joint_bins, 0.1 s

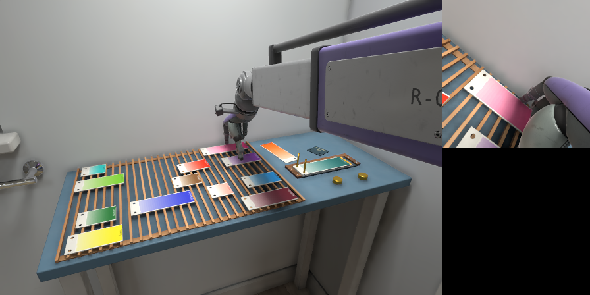R joints 6 77 221 5 -45 -9, 822 -60 23, -9 0 -100, 100 0 -9, 65, tips 15 -10 122, 15 105 118, 7 36 86, -9 31 78, -18 32 70. Torso joints 692. Base. Camera 142 208 396, 84 -29 -45, -33 -95 -1

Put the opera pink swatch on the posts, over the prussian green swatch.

127 128 125 127 128 129 176 128 128 128 128 128 128 128 128 128 128 128 128 128 128 128 128 128 128 128
